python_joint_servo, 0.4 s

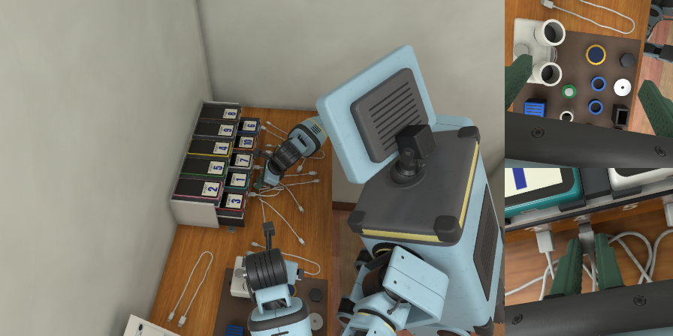R joints 108 23 -83 102 52 -78 59, 579 -24 37, 47 18 -86, 34 -94 0, 15. L joints 138 86 -66 125 128 -100 -25, 336 335 278, 10 -39 -91, -97 -25 0, 110. Torso joints 340. Base. Camera 181 655 1125, 33 -53 -78, -88 -47 -5
right.servo_j([1.882, 0.400, -1.442, 1.776, 0.909, -1.360, 1.032])
right.gripper.move(0.015)
left.servo_j([2.417, 1.509, -1.160, 2.178, 2.237, -1.744, -0.440])
left.gripper.move(0.110)
torso.move(0.340)
base.move(0.000, 0.000, 0.000)

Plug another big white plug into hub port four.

right.servo_j([1.887, 0.363, -1.435, 1.688, 0.920, -1.337, 0.986])
right.gripper.move(0.000)
left.servo_j([2.414, 1.508, -1.162, 2.174, 2.234, -1.743, -0.444])
